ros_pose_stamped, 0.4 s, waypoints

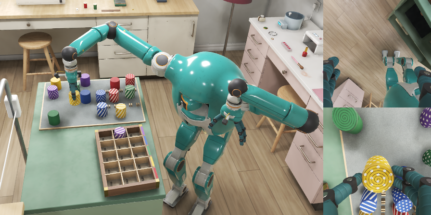R 415 -548 136, 0 -1 -100, -69 -72 1, 47, tips 0 -32 145, 12 32 146, -12 32 146. L 329 251 248, -1 -1 -100, 0 -100 1, 126, tips 0 75 145, 12 -74 147, -12 -74 147. Base. Camera 1407 573 1242, -67 -40 -63, -55 83 6
right_pose: {position: {x: 0.4154, y: -0.5475, z: 0.1364}, orientation: {x: 0.928, y: -0.372, z: 0.001, w: 0.006}}
right_gripper: {position: 0.0472}
right_thumb: {thumb_x: 0.0000, thumb_y: -0.0322, thumb_z: 0.1452}
right_index: {index_x: 0.0115, index_y: 0.0318, index_z: 0.1463}
right_middle: {middle_x: -0.0115, middle_y: 0.0324, middle_z: 0.1465}
left_pose: {position: {x: 0.3294, y: 0.2509, z: 0.2477}, orientation: {x: 1.000, y: 0.000, z: -0.003, w: 0.003}}
left_gripper: {position: 0.1261}
left_thumb: {thumb_x: 0.0000, thumb_y: 0.0751, thumb_z: 0.1454}
left_index: {index_x: 0.0115, index_y: -0.0740, index_z: 0.1466}
left_middle: {middle_x: -0.0115, middle_y: -0.0740, middle_z: 0.1466}
base: {forward: 0.0000, left: 0.0000, turn_left: 0.000}

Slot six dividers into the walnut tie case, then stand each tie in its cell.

right_pose: {position: {x: 0.4867, y: -0.4041, z: 0.1519}, orientation: {x: 0.929, y: -0.369, z: -0.001, w: 0.007}}
right_gripper: {position: 0.0324}
right_thumb: {thumb_x: 0.0000, thumb_y: -0.0171, thumb_z: 0.1412}
right_index: {index_x: 0.0115, index_y: 0.0189, index_z: 0.1434}
right_middle: {middle_x: -0.0115, middle_y: 0.0195, middle_z: 0.1436}
left_pose: {position: {x: 0.3299, y: 0.2510, z: 0.2475}, orientation: {x: 1.000, y: 0.000, z: -0.003, w: 0.003}}
